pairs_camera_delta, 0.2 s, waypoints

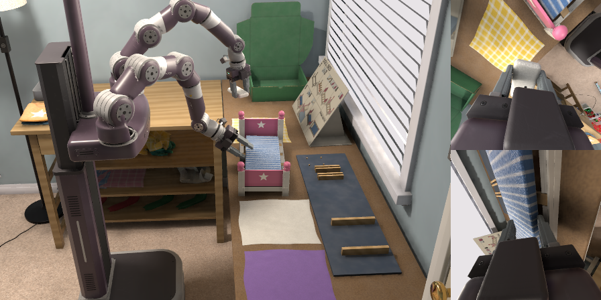R 84 4 2036, 82 51 26, -57 70 43, 47. L 66 -251 2199, 11 83 54, -84 37 -39, 52. Base. Camera 1876, -2 -86 -50

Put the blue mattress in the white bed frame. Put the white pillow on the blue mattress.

R: position x=-7 y=-2 z=-1 rotation rx=+0.0 ry=+0.0 rz=+0.1 grip=-4 | L: position x=+0 y=+0 z=-1 rotation rx=+0.4 ry=+0.4 rz=-0.7 grip=-9 | base forward=-1 left=+0 turn_left=+0.1
